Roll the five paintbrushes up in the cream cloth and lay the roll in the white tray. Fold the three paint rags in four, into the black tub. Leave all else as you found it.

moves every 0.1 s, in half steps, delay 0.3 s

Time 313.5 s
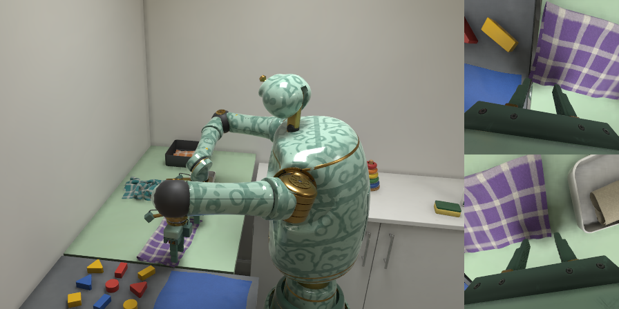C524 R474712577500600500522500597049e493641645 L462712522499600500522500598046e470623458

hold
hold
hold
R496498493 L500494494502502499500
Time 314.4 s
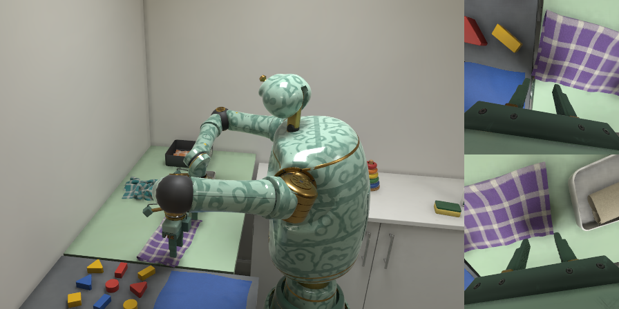C524 R472708575500600500522500598049e492639644 L461707520500600501524499597046e472619456

R462494451 L499468458500510500500
R462496451500502500500 L499468458499512498500
R462502453 L501468456499512498500
R464508459 L500468454500514500500
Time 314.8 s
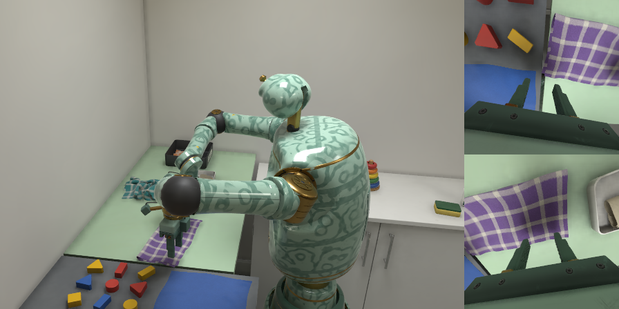C524 R465707567500600500522500597049e488639635 L461702513500600501530499595046e476616450

R467516462 L500468452498514501500
R473524467 L500470454498514501500e534504456
R481530479 L501478464
R490530488 L499486477500504500500
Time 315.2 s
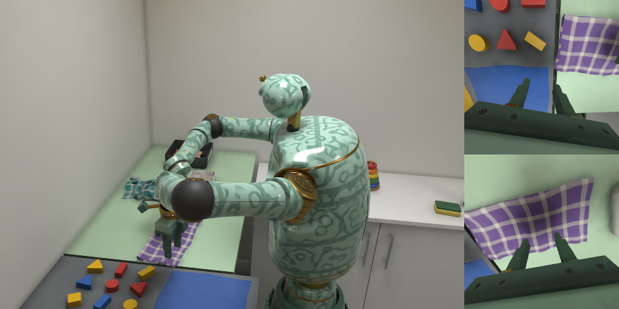C524 R457709557501600500523499597049e484640622 L461695503500600501540499592046e484613438

R497526497 L499490490
R500522500 L500492494
R500512500
hold
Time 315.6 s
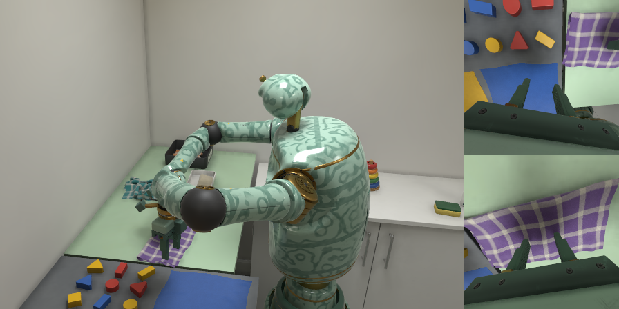C524 R454714554501600500523500597049e483643617 L461691497500600501544499590046e488614433

hold
hold
R502502499
R502508499
R500510500
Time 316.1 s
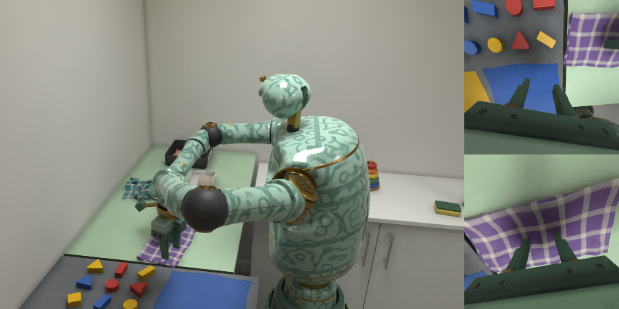C524 R454717554500600500523500597049e483645617 L461691497500600501544499590046e489614432

R500510500
R500508500
hold
hold
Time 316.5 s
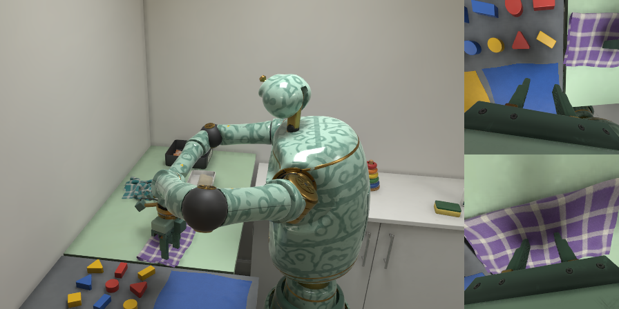C524 R454718554500600500523500597049e483646617 L461691497500600501544499590046e489614433

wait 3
R500508500500500500495
R501508502
R503506501
hold
R503506501502500499495
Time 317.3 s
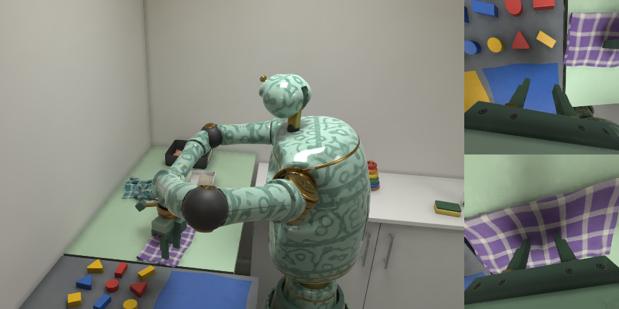C524 R454718553500600500523500597044e483646617 L461691497500600501544499590046e489614433

hold
R501508502500500500500
hold
R503508503500500500494
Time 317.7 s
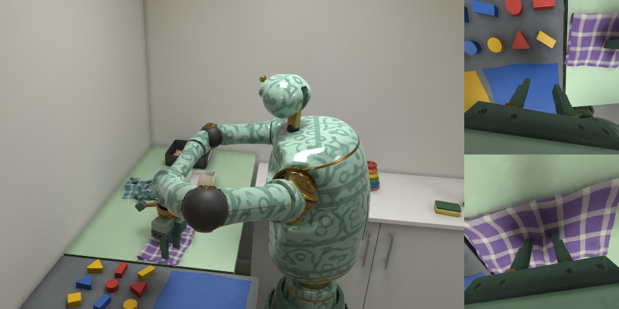C524 R454718553500600500523500597040e483646617 L461691497500600501544499590046e489614433

hold
R503506503
hold
R503508503502500499495
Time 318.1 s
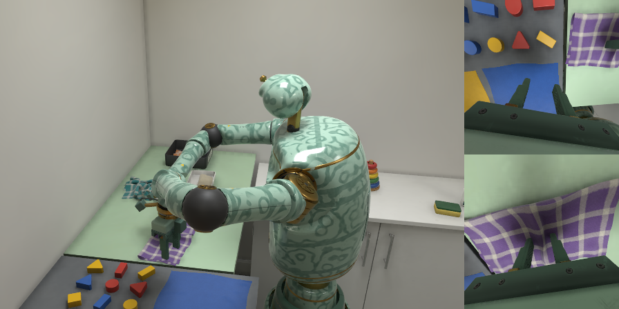C524 R454718554499600500523501597034e483646617 L461691497500600501544499590046e489614433

hold
hold
hold
R501506504499500498495
hold
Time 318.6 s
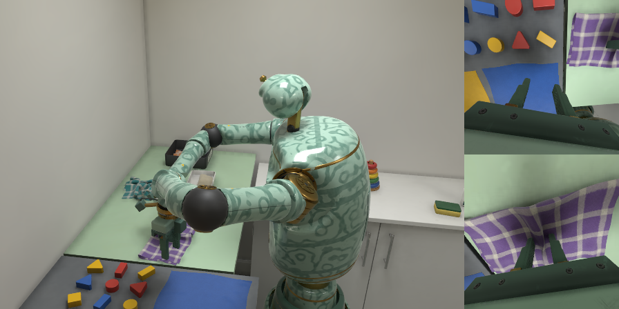C524 R454718554499600500523500597029e483646617 L461691496500600501544499590046e489614433

R501508504
hold
R503508503502502499495
hold
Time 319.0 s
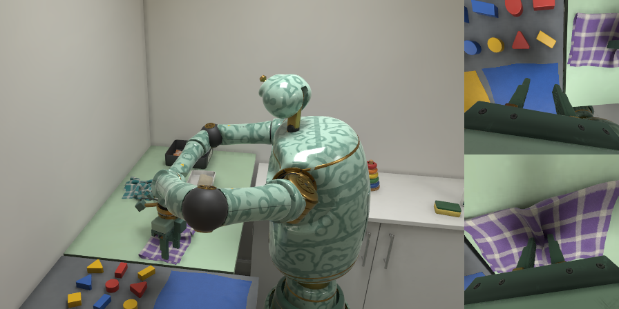C524 R454718554500600499523501597025e483646617 L461691497500600501544499590046e489614433

hold
hold
R501506504502500499494
hold
R503508503
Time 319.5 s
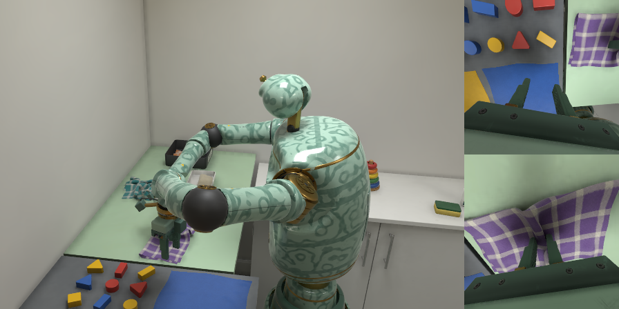C524 R454718554500600500523500597020e483646617 L461691497500600501544499590046e489614433

R503508503500500500500
R503508503500500500495
hold
hold
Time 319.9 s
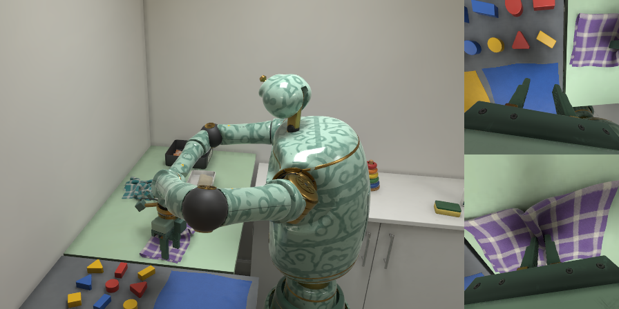C524 R454718554500600500523500597015e483646617 L461691496500600501544499590046e489614433

hold
R501508504502500499495
hold
hold
R501506504
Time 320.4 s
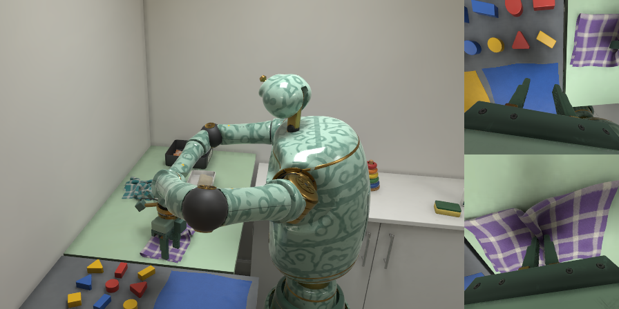C524 R454718554499600500523500597012e483646618 L461691497500600501544499590046e489614433

hold
R503508503
R503508503
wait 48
R501506504
hold
R501508504
hold
hold
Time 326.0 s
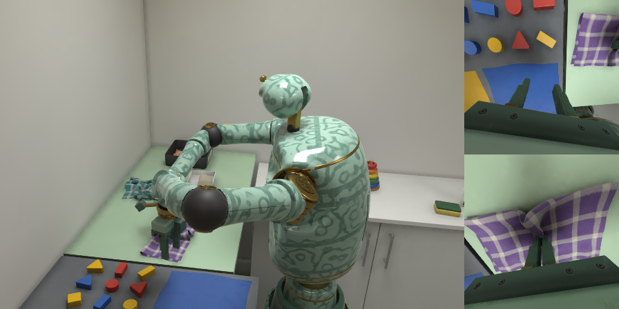C524 R454718554500600500523500597005e483646618 L461691496500600501544499590046e489614433

hold
hold
R501502502500500500497
R503504503
R503506503
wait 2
R501504502
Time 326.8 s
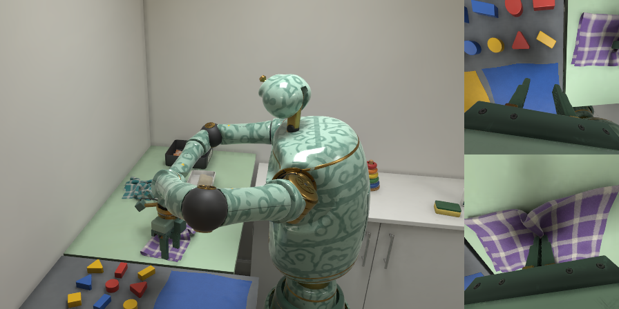C524 R454718555499600500523500597003e483646618 L461691497500600501544499590046e489614433

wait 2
R501498502
R503490501
R503478501
R501468502
R501460502
R502454499
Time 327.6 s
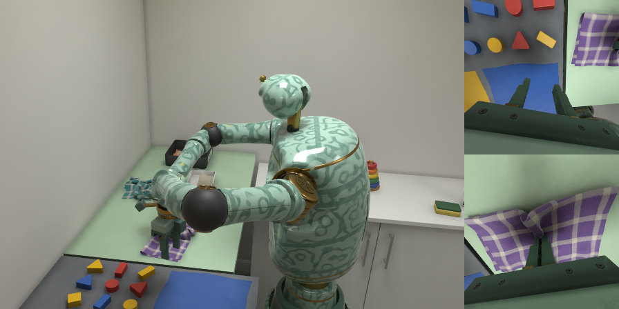C524 R454717555500600500523500597003e483645618 L460691497500600501544499590046e489614433

R502450499501500497500
R502450499
R500456500
R501466502
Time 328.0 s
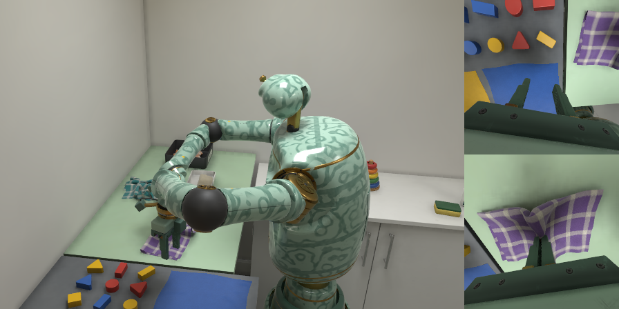C524 R454709555499600500523500597003e483640619 L460691497500600501544499590046e489614433

R500474500
R502480499
R502488499
hold
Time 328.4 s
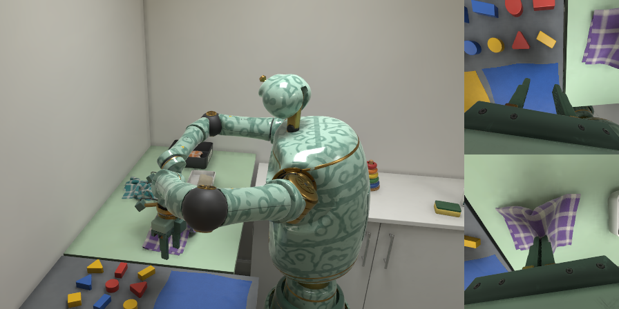C524 R454700555500600500523499597003e483635619 L461691497500600501544499590046e489614433

hold
hold
R500490500
R501478502
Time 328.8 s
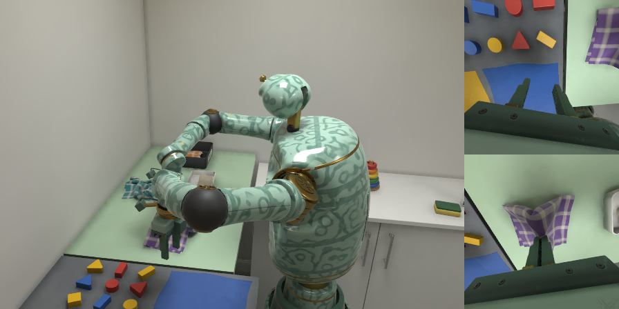C524 R454698555501600501523499597003e483633619 L461691497500600501544499590046e489614433

R501464502
R501454504
R502442506
R501432510498502501500
R499430523499506503500
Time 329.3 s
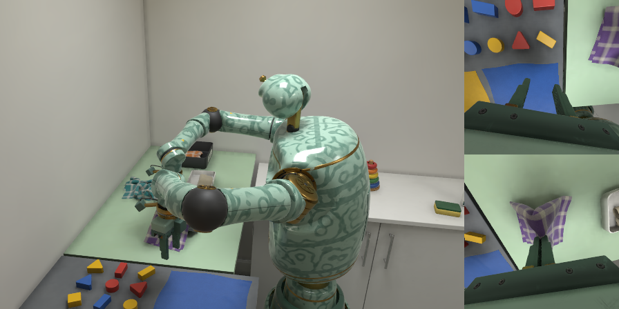C524 R454692555500600500523500597003e484629620 L461691497500600501544499590046e489614433

R501434542501510502500
R499446563501516504500
R498460580500522506500
R500470592500526506500
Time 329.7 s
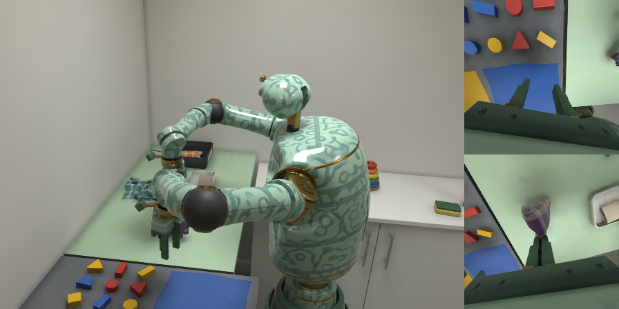C524 R454681557499600500525501597003e485623623 L461691496500600501544499590046e489614433

R499472597500528506500
R498474595500528506500
R497474597500526506500
R497478597500526506500
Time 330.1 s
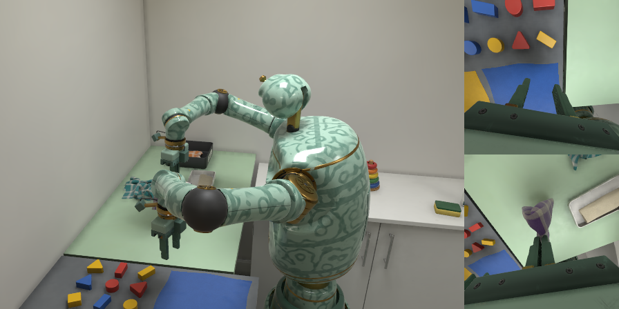C524 R454671573495600500539502592003e491618636 L460691497500600501544499590046e489614433

R495480598500526508500
R491486597499526509500
R489488598497528511500
R487490598495528512500
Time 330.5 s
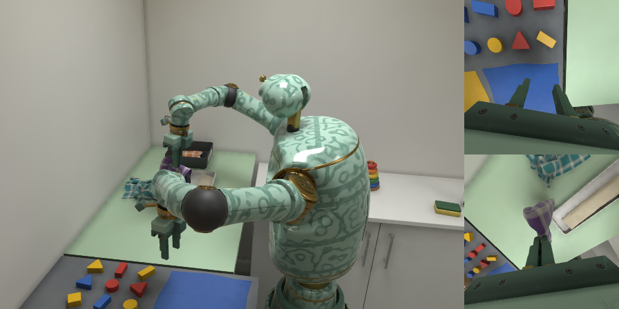C524 R453666594490600500555505583003e501616651 L461691497500600501544499590046e489614432

R486492597495526512500
R487494598495526512500
R487494598495526512500
R487492598495526512500
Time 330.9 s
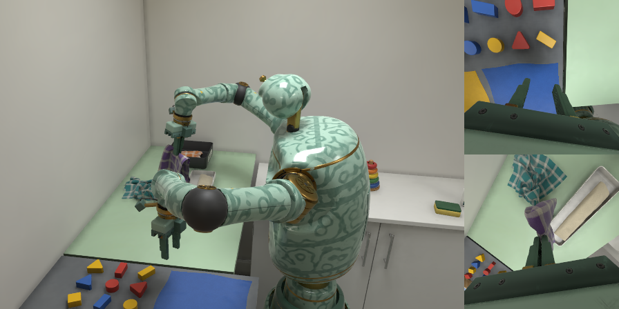C524 R450664617482598500571513569003e514618666 L461691497500600501544499590046e489614433

R485492599495528512500
R485492599496528514500
R487494598496526514500
R488494600495526512500
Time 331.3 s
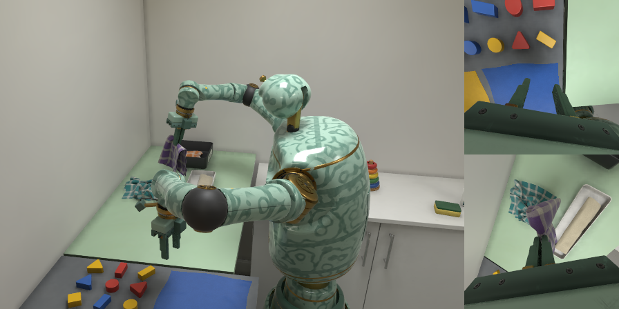C524 R448663635475597500581521556003e522621672 L461691497500600501544499590046e489614433

R487494598495526512500
R485492599496528514500
R487494598496528514500
R487498598495524512500
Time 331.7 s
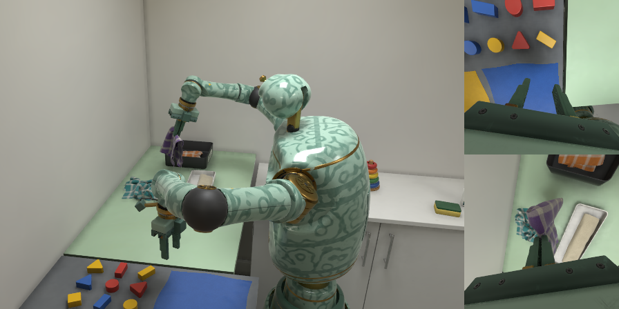C524 R445662656467594502587530538003e530625676 L461691497500600501544499590046e489614433

R488500600493520511500
R487502598493518511500
R488506596493518511500
R486504597495518510500
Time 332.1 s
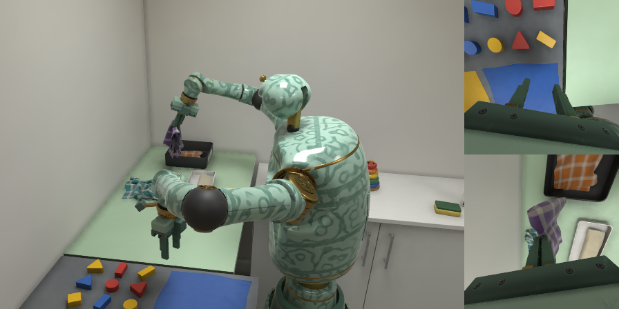C524 R442661677459591506590539520003e534627678 L461691497500600501544499590046e489614433

R486504597495518510500
R488504588494516508500
R490504576494514508500
R490502562496512508500
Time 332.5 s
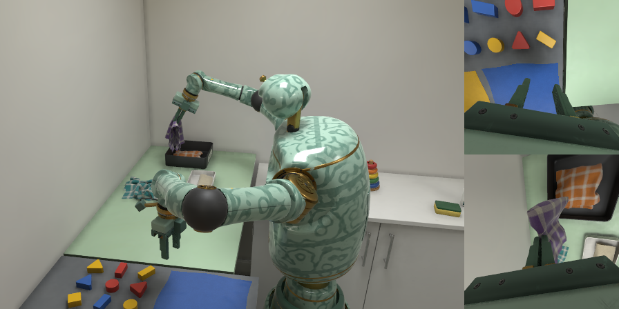C524 R439662698454589506589546506003e532629678 L461691497500600501544499590046e489614433

R492502553498510507500
R493502538497508505500
R496500526
hold
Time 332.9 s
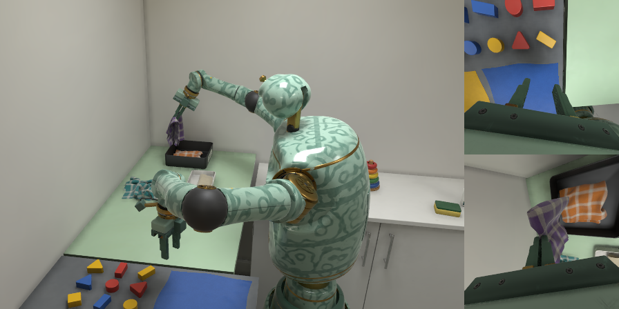C524 R437663716450586507586551494003e524629674 L461691497500600501544499590046e489614433

R499496503
R500498500500502500500
hold
hold
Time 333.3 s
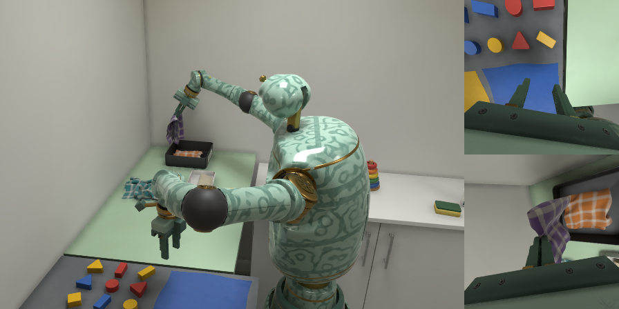C524 R436664721448585508585552491003e520629672 L460691497500600501544499590046e489614433

hold
hold
hold
hold
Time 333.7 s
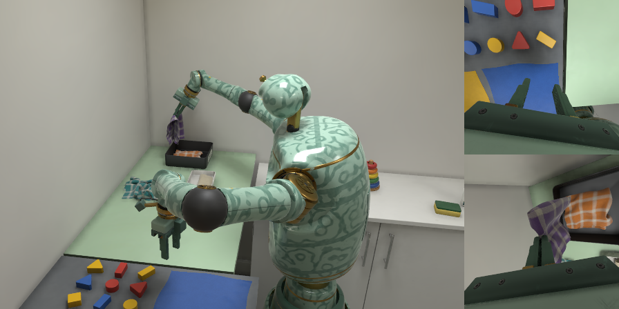C524 R436664721449585508585552490003e519629671 L461691497500600501544499590046e489614433

hold
hold
R500506500
R500516500
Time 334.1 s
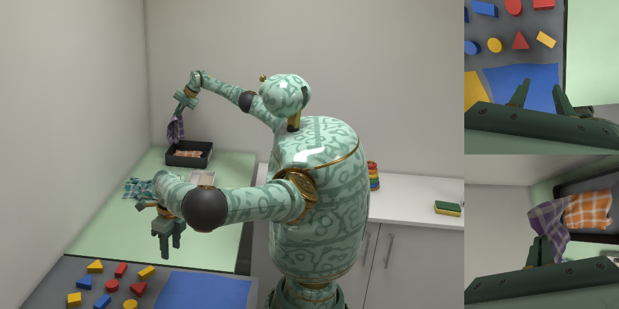C524 R436664721449585508585552490003e519629671 L461691497500600501544499590046e489614433

R500528500
R502538499
R502550499
R504558501
R508560500499498498500
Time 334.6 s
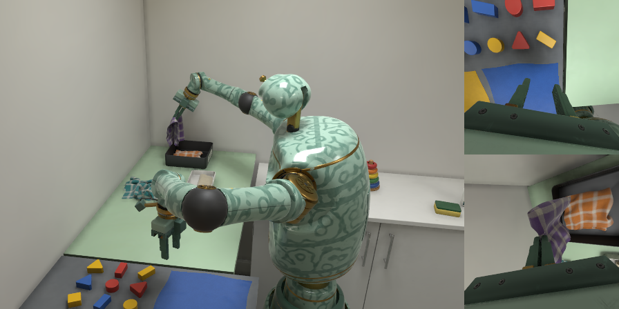C524 R436667721449585508585552490003e520630672 L461691497500600501544499590046e489614433

R516558499499498496500
R526554496499500496500
R537550497498500494500
R544544494498500494500e546508521
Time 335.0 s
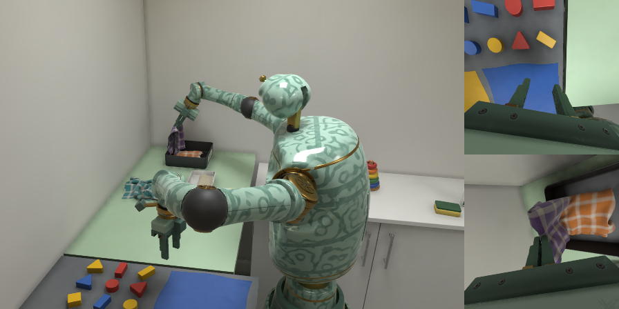C524 R437679721449586508585551491003e522636674 L461691497500600501544499590046e489614433

R548538493498500494500
R546532492499500496500
R540526494
R530518497499500498500
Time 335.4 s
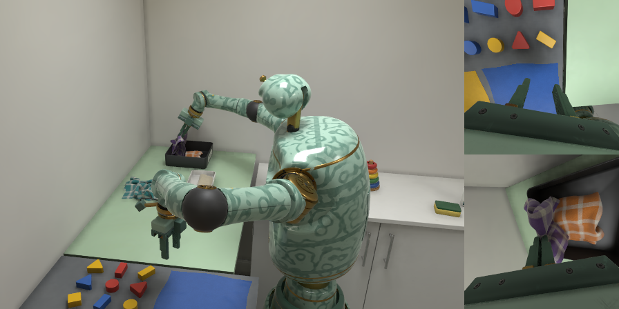C524 R443689720452588507587548491003e530640677 L461691497500600501544499590046e489614433

R520512498
R512506498499500498500
hold
hold
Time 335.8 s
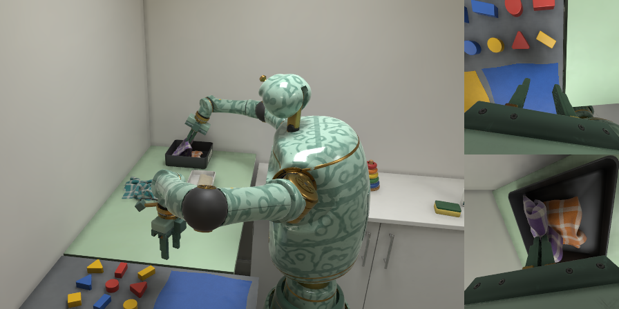C524 R451695719454589507588546491003e539641680 L461691497500600501544499590046e489614433

hold
hold
R504502499
R510508499
R518512497
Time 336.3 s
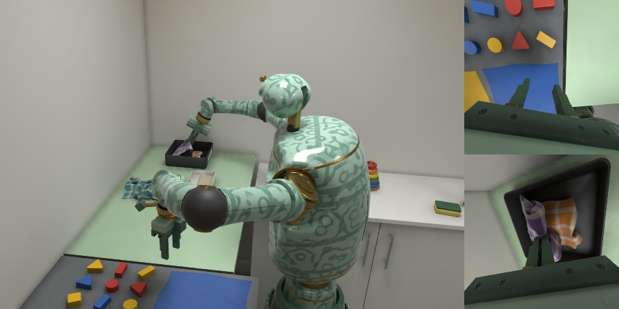C524 R453696719455589507588546490003e540641681 L461691497500600501544499590046e489614433

R524516497499500498500
R530522495
R532526494
R532530494497500499500
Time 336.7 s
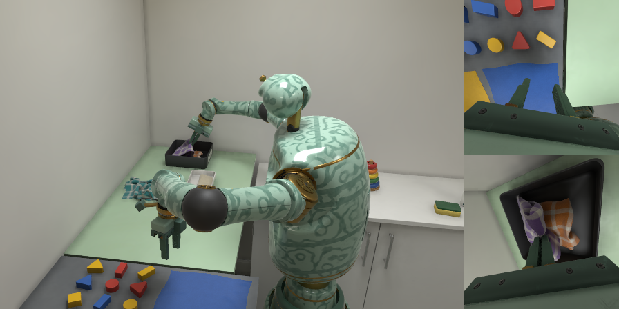C524 R456699719455589507589545491003e544641681 L461691497500600501544499590046e489614433

R529532493
R523530495499500498500
R518526497
R512520498
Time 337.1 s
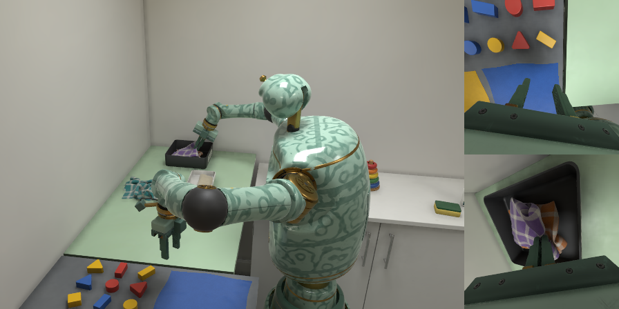C524 R462705717456590506589544490003e549642682 L461691497500600501544499590046e489614433

R508514498
hold
hold
hold
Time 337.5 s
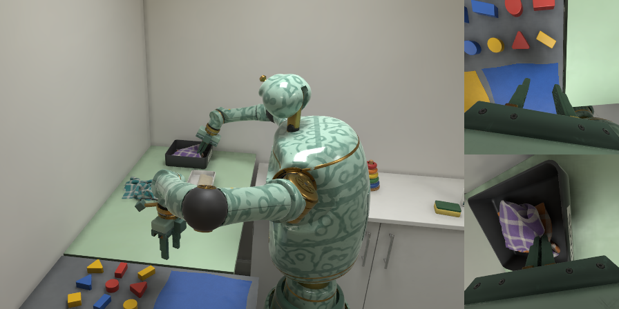C524 R464709717457590506589544490003e551643682 L461691497500600501544499590046e489614433

R500498500500500500513
R497496499
R492494500500500500516
R488494502
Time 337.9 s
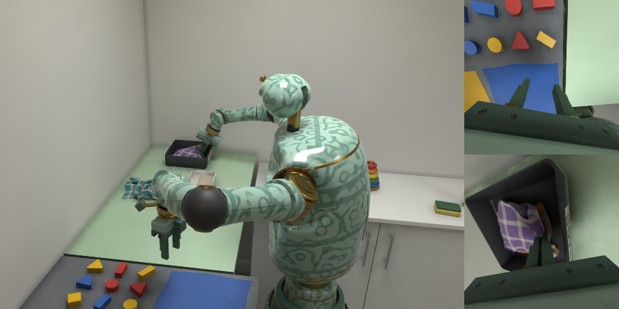C524 R465710717457590506589544490016e551643683 L461691497500600501544499590046e489614433

R487492500
R494490500
R500488500
R506480500
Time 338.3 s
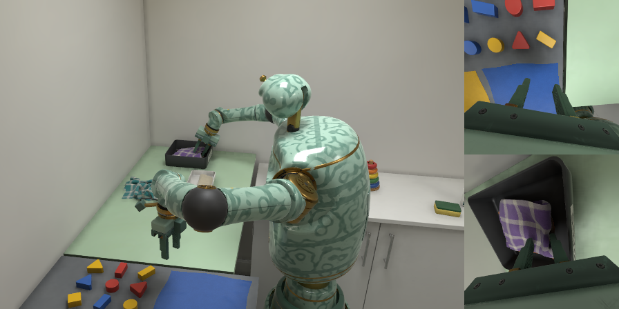C524 R462709717457590506589544490032e549643682 L461691497500600501544499590046e489614433

R512470498
R516460499
R516452497
R514444498
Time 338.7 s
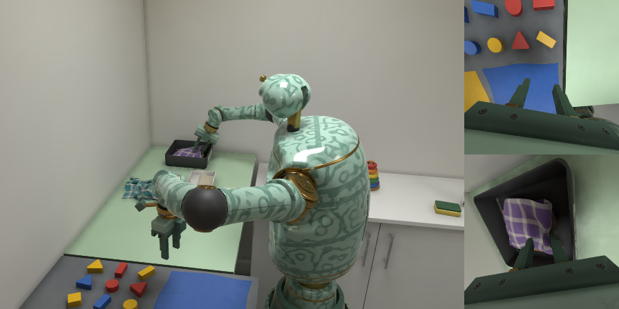C524 R463705717457590506589544490032e551642683 L460691497500600501544499590046e489614433

R511440496
R510442491
R505448484
R504460480
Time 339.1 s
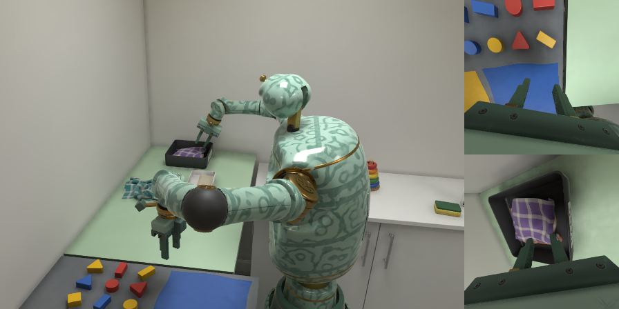C524 R466694716457590506589544490032e555639683 L461691497500600501544499590046e489614433

R504472480
R503484489
hold
hold
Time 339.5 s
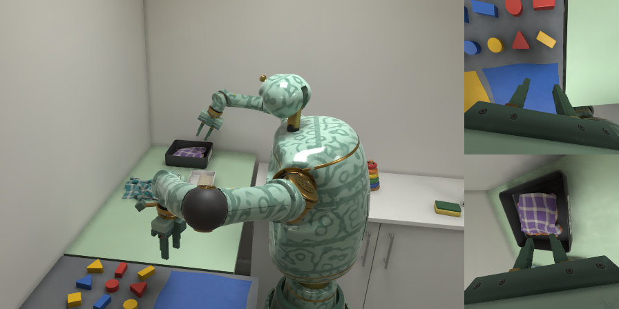C524 R467686713457590506589544490032e558638683 L461691497500600501544499590046e489614433

hold
R499500490501498497500
R497500482503494497500
R492498473503488497500
R489498466505484494500
